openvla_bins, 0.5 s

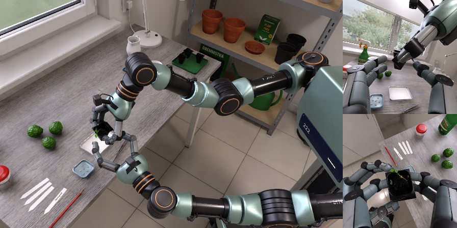R -205 61 805, -54 76 36, -55 -64 53, 29, tips 0 -23 130, 12 23 131, -12 22 131. L -183 76 799, -67 -68 30, 74 -56 38, 56, tips 0 37 146, 12 -35 147, -12 -36 147. Camera 860, 12 -69 -71

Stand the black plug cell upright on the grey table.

112 101 196 123 160 160 28 128 128 128 128 128 128 128 128 128 154 148 113 128 128 128 113 128 128 128 128 128 128 128 128 128
